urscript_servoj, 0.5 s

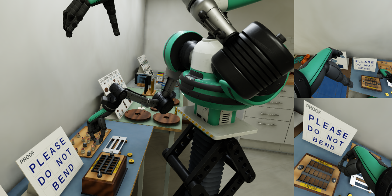R joints 3 22 -19 123 5 -93 62, 412 -166 147, -5 27 -96, 83 -53 -19, 3, tips 15 35 124, 16 60 125, 6 45 63, -10 43 56, -22 42 51. L joints 102 43 -56 105 83 -95 68, 453 84 596, 0 -35 -94, -100 0 0, 96, tips 15 12 123, 21 -106 124, 4 -106 125, -13 -107 122, -28 -104 102. Torso joints 348. Base. Camera 524 677 611, -34 -89 -31, -94 34 6
servoj([0.0532, 0.3755, -0.3229, 2.1514, 0.0843, -1.6305, 1.0900]) # right
rq_move(248) # right
set_thumb([0.015, 0.035, 0.124]) # right
set_index([0.016, 0.060, 0.125]) # right
set_middle([0.006, 0.045, 0.063]) # right
set_ring([-0.010, 0.043, 0.056]) # right
set_little([-0.022, 0.042, 0.051]) # right
servoj([1.7885, 0.7470, -0.9743, 1.8363, 1.4455, -1.6569, 1.1865]) # left
rq_move(0) # left
set_thumb([0.015, 0.012, 0.123]) # left
set_index([0.021, -0.106, 0.124]) # left
set_middle([0.004, -0.106, 0.125]) # left
set_ring([-0.013, -0.107, 0.122]) # left
set_little([-0.028, -0.104, 0.102]) # left
set_torso([0.348])
set_base([0.000, 0.000, 0.0000])

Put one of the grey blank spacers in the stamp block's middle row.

servoj([0.0358, 0.2902, -0.4607, 2.1555, 0.0224, -1.5926, 1.1471]) # right
rq_move(255) # right
set_thumb([0.016, 0.045, 0.121]) # right
set_index([0.017, 0.050, 0.122]) # right
set_little([-0.021, 0.041, 0.051]) # right
servoj([1.7885, 0.7460, -0.9748, 1.8358, 1.4448, -1.6564, 1.1870]) # left
